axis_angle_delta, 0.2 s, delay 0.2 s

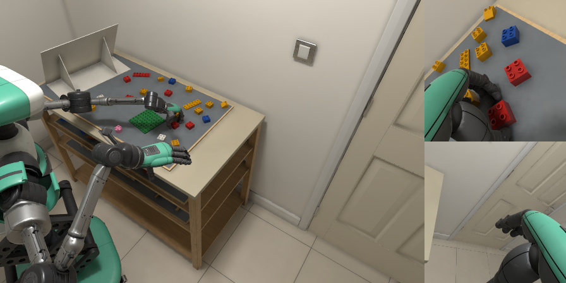R 469 -356 330, 27 0 -96, 96 1 27, 96, tips 15 -12 123, 21 106 124, 4 106 125, -13 107 122, -28 104 102. L 694 101 24, 0 0 -100, -96 -29 0, 43, tips 15 -18 124, 24 -76 125, 6 -75 125, -10 -40 66, -21 -39 60. Base. Camera 267 -927 1071, 36 58 -73, 86 -51 2

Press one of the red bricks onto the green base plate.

right position: 0.0 0.0 0.0
left position: -0.2 -0.4 0.7; rotation: 0.13 0.96 0.24 0.1; gripper: 3.2; thumb: 0.0 -0.5 0.0; index: 0.0 0.5 0.0; middle: 0.0 0.5 0.0; ring: 0.1 0.0 0.0; little: 0.0 0.0 0.0
